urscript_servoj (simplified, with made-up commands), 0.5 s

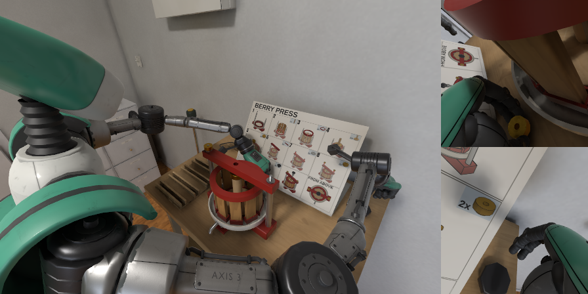R joints 80 48 -63 63 57 -59 27, 708 -387 73, 0 0 -100, 98 -19 0, 60, tips 15 9 124, 24 84 125, 7 84 126, -10 41 66, -22 39 59. L joints 92 15 -94 66 109 -50 -44, 571 -71 17, 0 0 -100, -9 100 0, 22, tips 15 -28 124, 24 -65 126, 6 -66 125, -10 -40 59, -21 -39 54. Torso joints 178. Base. Camera 129 -460 580, 50 68 -54, 76 -64 -10
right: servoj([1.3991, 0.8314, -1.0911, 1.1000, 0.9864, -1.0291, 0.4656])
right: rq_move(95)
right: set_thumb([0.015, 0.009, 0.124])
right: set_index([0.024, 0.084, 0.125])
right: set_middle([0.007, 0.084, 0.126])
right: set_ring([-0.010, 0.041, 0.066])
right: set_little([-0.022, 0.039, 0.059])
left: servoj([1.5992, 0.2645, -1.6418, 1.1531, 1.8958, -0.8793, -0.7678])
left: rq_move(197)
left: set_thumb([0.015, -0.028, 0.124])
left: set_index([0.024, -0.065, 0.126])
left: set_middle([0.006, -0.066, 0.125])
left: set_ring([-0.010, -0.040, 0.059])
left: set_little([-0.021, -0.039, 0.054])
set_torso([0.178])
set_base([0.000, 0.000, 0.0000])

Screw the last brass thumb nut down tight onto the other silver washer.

right: rq_move(94)
right: set_little([-0.021, 0.039, 0.059])
left: servoj([1.7406, 0.2143, -1.6764, 1.1760, 1.8889, -0.8694, -0.5271])
left: rq_move(237)
left: set_thumb([0.016, -0.041, 0.121])
left: set_index([0.023, -0.058, 0.124])
left: set_middle([0.006, -0.061, 0.123])
left: set_ring([-0.010, -0.041, 0.057])
left: set_little([-0.021, -0.040, 0.052])
